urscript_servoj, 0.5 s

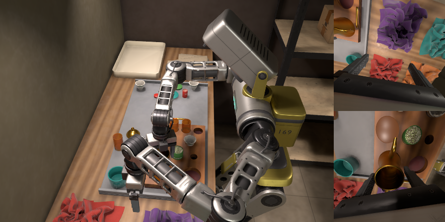R joints 88 -1 -92 86 -91 87 157, 379 92 145, 0 1 -100, -94 -35 0, 78. L joints 107 67 -96 103 -81 99 -144, 420 340 252, 0 0 -100, 0 100 0, 110. Torso joints 373. Base. Camera 274 881 1063, 8 -76 -65, -99 -10 0
servoj([1.5437, -0.0212, -1.6142, 1.5071, -1.5961, 1.5209, 2.7477]) # right
rq_move(75) # right
servoj([1.8752, 1.1772, -1.6697, 1.7929, -1.4167, 1.7219, -2.5183]) # left
rq_move(0) # left
set_torso([0.373])
set_base([0.000, 0.000, 0.0000])

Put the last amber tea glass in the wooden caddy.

servoj([1.6099, -0.0100, -1.5496, 1.5071, -1.5302, 1.5845, 2.7408]) # right
set_base([0.000, 0.000, 0.0001])
